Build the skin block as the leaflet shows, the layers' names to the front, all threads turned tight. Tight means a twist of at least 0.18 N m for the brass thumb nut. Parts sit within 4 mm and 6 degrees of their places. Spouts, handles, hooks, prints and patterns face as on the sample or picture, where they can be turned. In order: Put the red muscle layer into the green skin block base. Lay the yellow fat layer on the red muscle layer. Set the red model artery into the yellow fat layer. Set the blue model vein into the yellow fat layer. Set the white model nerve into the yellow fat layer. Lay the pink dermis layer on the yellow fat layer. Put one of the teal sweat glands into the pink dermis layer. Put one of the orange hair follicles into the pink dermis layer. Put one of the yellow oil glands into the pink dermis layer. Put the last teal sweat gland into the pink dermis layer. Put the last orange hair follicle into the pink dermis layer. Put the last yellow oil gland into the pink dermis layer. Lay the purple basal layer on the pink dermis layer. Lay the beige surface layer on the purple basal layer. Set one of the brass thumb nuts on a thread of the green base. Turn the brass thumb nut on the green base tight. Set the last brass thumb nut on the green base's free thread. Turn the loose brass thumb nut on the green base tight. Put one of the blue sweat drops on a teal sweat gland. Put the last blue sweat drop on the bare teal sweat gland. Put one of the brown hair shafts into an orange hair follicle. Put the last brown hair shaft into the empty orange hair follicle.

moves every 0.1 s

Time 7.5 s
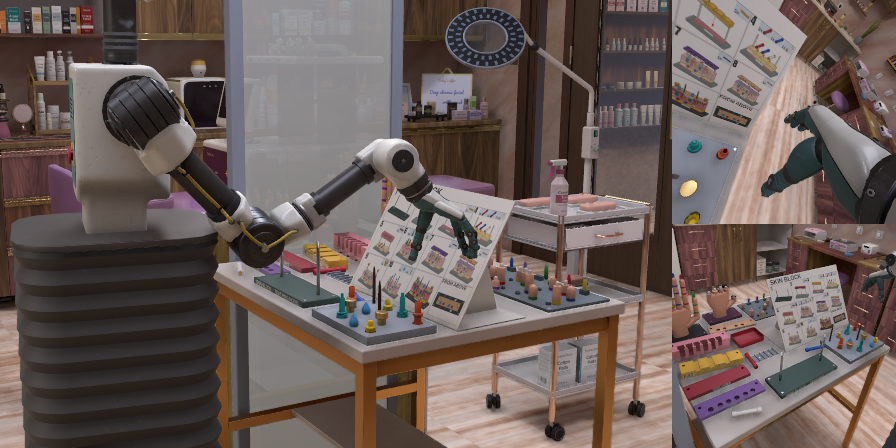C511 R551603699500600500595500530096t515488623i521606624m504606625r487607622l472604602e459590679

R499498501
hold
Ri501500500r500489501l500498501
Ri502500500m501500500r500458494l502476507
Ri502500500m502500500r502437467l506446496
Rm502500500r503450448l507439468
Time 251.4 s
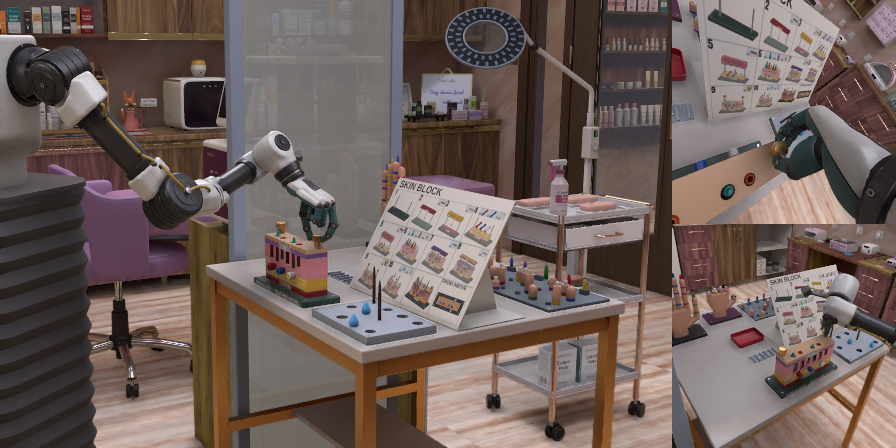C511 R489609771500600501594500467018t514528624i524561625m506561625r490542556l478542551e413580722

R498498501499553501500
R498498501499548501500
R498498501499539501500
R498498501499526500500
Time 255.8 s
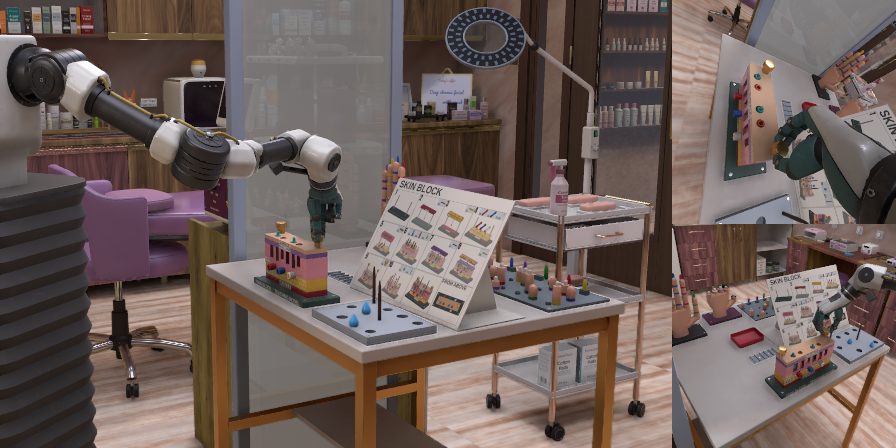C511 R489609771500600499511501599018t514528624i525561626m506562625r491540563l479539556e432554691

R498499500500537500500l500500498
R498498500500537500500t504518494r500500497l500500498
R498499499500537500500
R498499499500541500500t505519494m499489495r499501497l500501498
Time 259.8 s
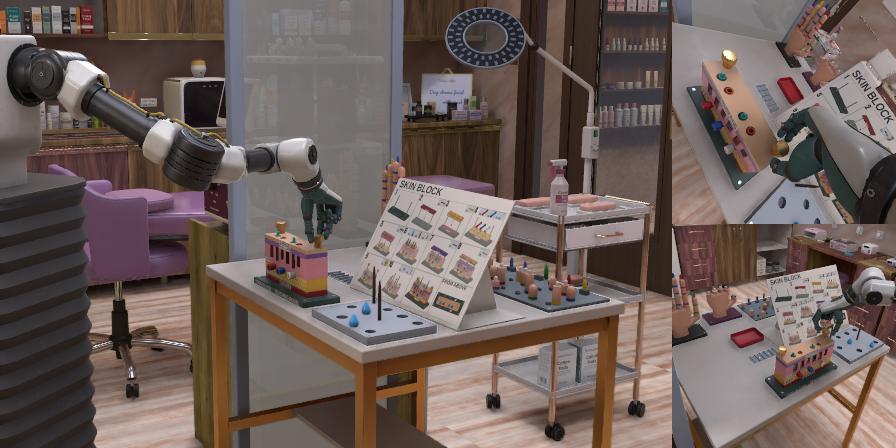C511 R489609771500600499549500587034t515522624i524572626m507572625r490540566l478539559e430553685

R500498500500465500500
R500497500500464500500
R499498500501461500500
R499498501501459500500t500503500i500497500m500498500
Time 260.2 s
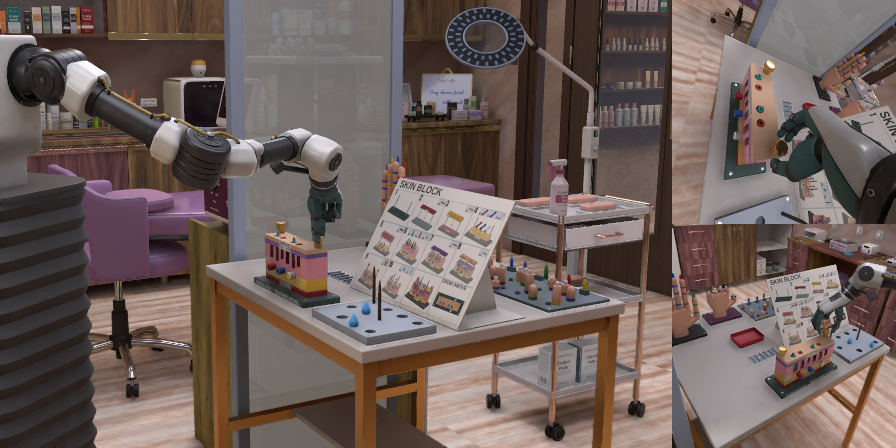C511 R489608771500600499503501600034t515522624i524572626m507572625r490540566l478539559e433554695

R498499501500461500500t500505500i500494500m500495500
R497499501500466500500t500505500
R497499500500477499500t500505500i500494500m500495500
Rt499500500i500494500m500495500
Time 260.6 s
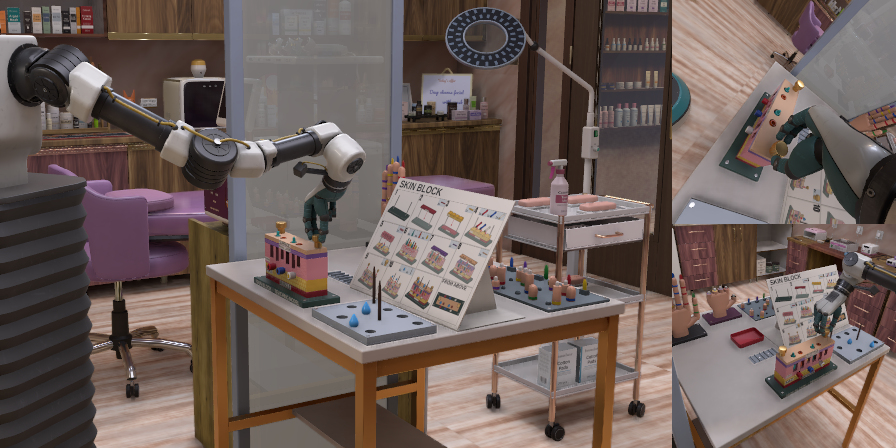C511 R489609771500600500455499589025t516526625i524566626m506567625r490540566l478539559e434556713

R498498499i500494500m500495500
Ri500494499m500495500
R499499499499508500500t500504499i500498499m500499500
R500499499499519500500t500512497i499495498m500497498r500500499l501501499
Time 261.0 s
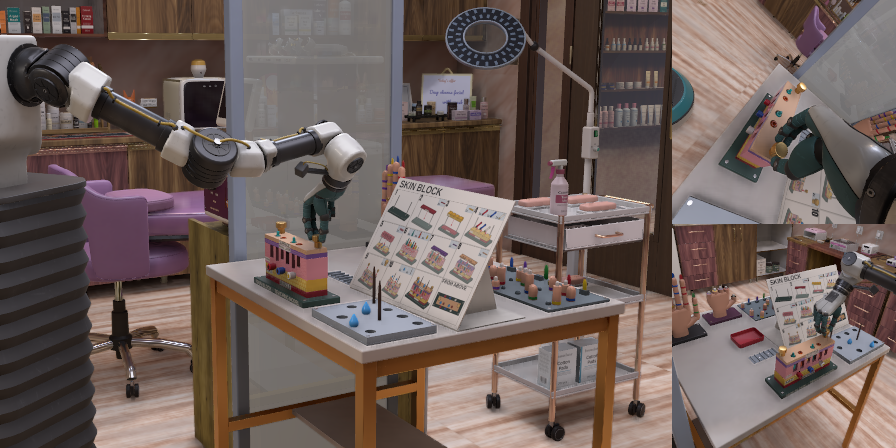C511 R489609772500600501451500587022t515525625i524561626m507562626r490540566l478539559e434557713

R500499498499530500500t501520495i498493498m499494497r500500497l501501497
R499499498500538500500t502522494i498490497m499492496
R499499499500540499500t503520494i498489496m499491496r500500497l501500497
R498499500500539499500i498487496r500500497l500500498
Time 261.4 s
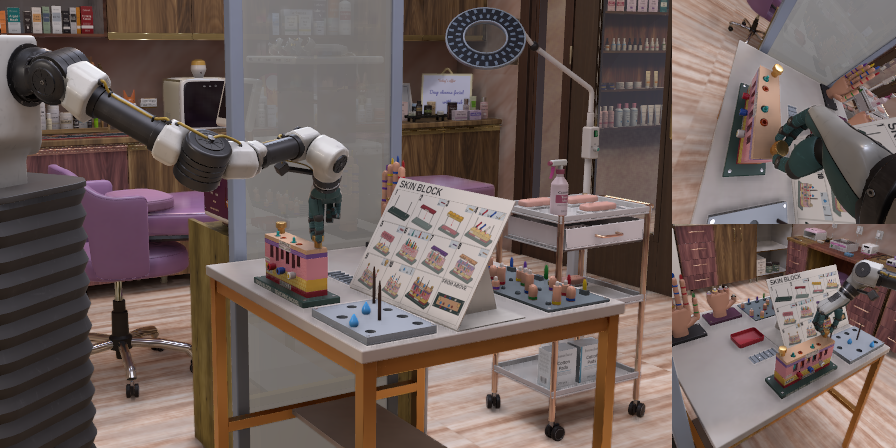C511 R489609771500600499492501600018t514529624i524562626m506563625r490540563l479540557e432555695

R499499500500537500500m500490496r500500497l500500498
R499499500501537500500r500500497l500500498
R499499500501537500500
R498499500500537499500r500501497l500501498
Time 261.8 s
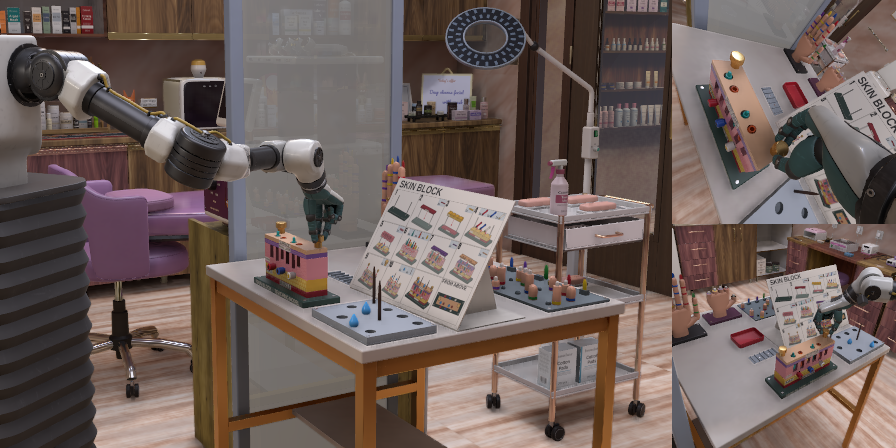C511 R489609771500600500547500588018t514529624i524561626m506562625r491540559l479540554e430553685

R498499500499541500500
R499499499499546500500
R499499499499551500500t505519494r499501499l500501499
R499499499499553499500
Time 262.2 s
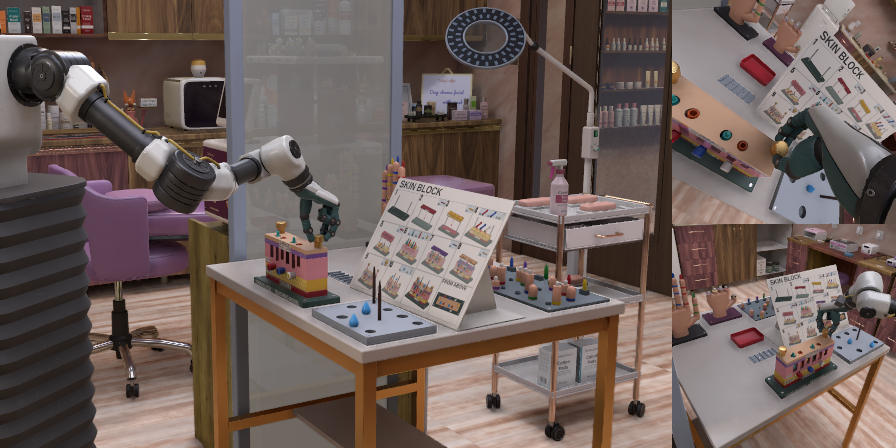C511 R489609771499600500584500554018t514529624i524561626m506563625r491541557l479541552e423567692

R499499499499553500500
R499499499499554500500r500501499
R498499499499554500500
R498499500499553500500
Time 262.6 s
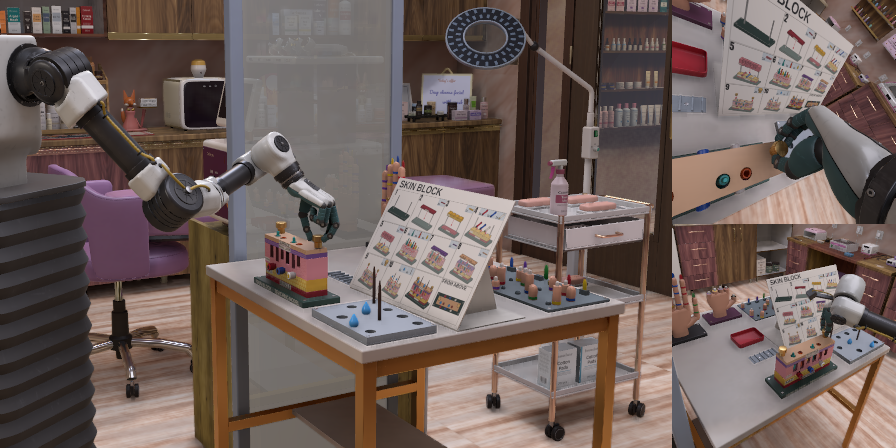C511 R489609771500600501597500475018t516528624i524561626m506562625r490542556l478541551e414580716

R498499500499553501500
R498498500499553501500
R497498500499547501500
R497498500499538500500
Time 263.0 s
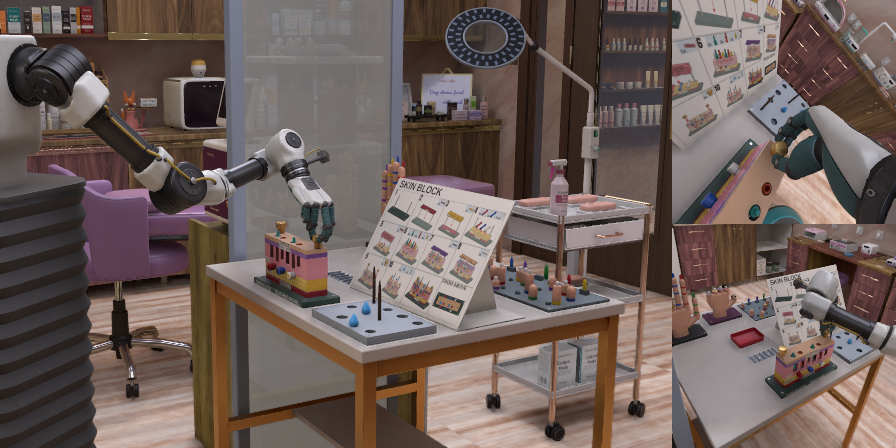C511 R489609771500600501558501418018t515528624i524561626m506562625r490542556l478541551e414574739

R497498500499526500500
R497498500500513500500
hold
R498498500500500501500
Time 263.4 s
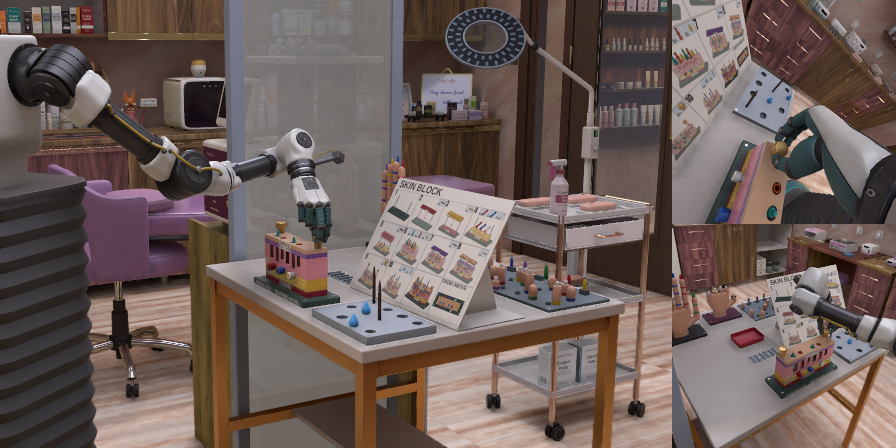C511 R489609771500600500536500407018t516528624i524561626m506562625r490542556l478541551e415570745

R498498500
hold
Rt503515496i498490497m500494498r500501500
R498497500500497500500t501505499i499497499m500498499
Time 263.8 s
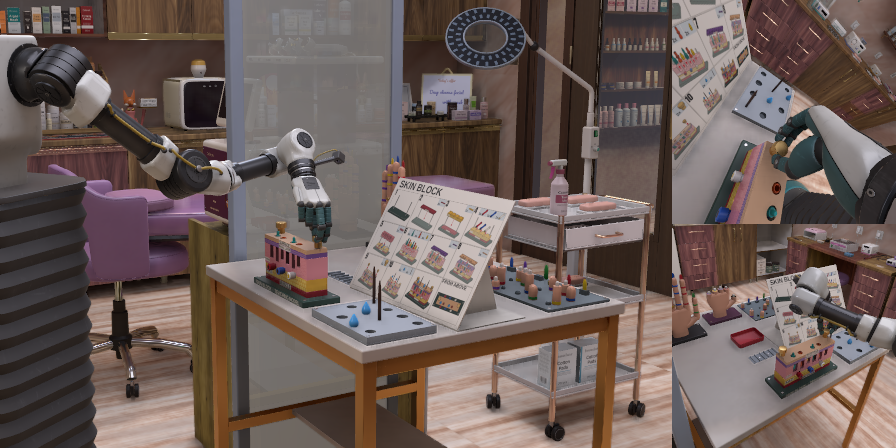C511 R489609771500600500537500407019t516528624i524562626m506562625r490542556l478541551e416569746

R498496500500496500500t500499500i500501500m500501500r500499500
R498496500501496500500t500497500i500503500m500503500r500499500
R498496500501497500500t500495500i500504500m500504500
R499498499500491500500t499493500i500510499m500508500r500499502l500499501
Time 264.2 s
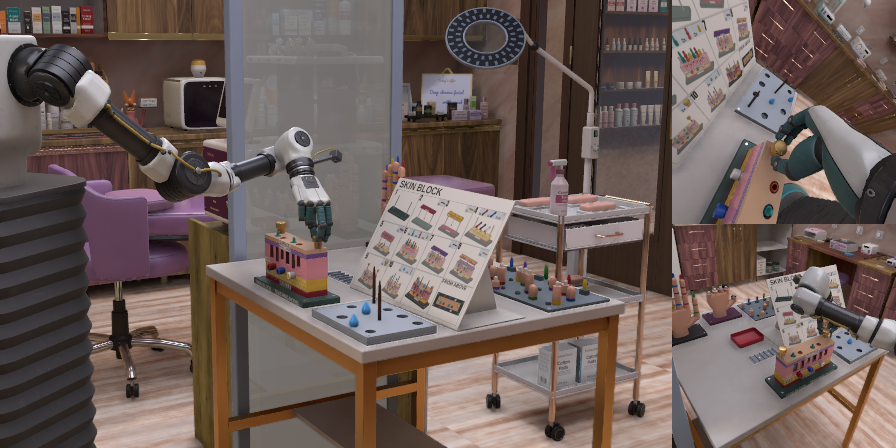C511 R489608771500600500542500409027t516524624i525566626m506566625r490542557l478541551e415571744

R499499499500481500500t499497500i499508499r500499506l501498506
R499499499500467500500i499504499m500504500
R499499499500455500500l500499502
R499498499500449500500i500499500r500500502l500500502
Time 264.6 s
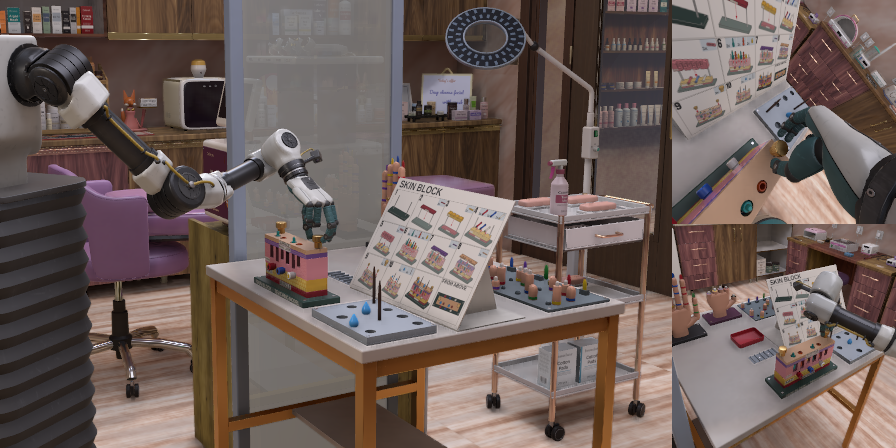C511 R489609771499600500574500433035t515522624i524572625m506572625r490541562l479539557e413577733

R499498499501448500500i500499500r500500502
R499498500501448500500r500500502
R499498500501448500500r500500502l500500502
R498498500501448500500r500500502
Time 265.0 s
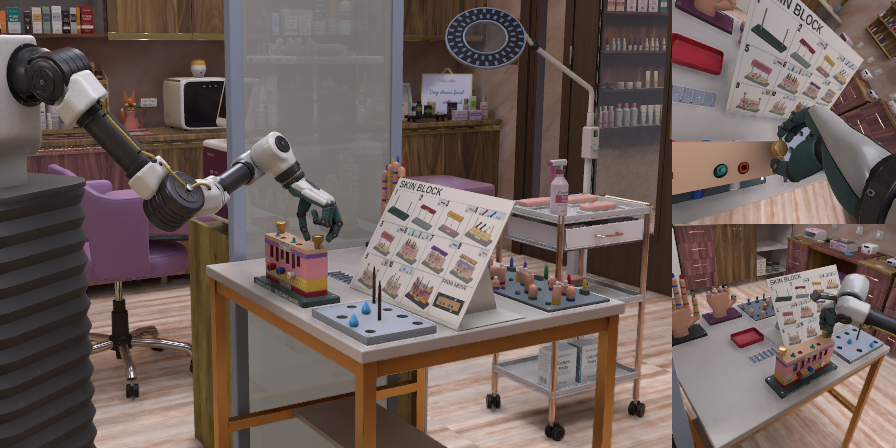C511 R489609771500600499600500507034t515522624i524572625m506572625r490540565l478539559e416578709

R498498500501448500500
R498498501501448500500
R499498501501449500500
R500497501501454500500
